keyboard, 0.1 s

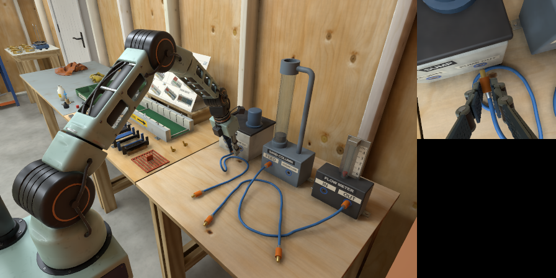R 93 606 949, 27 93 24, 67 0 -74, 17. Base. Camera 670, -1 50 86, 100 2 0

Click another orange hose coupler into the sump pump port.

> d3 f1 w3 x17
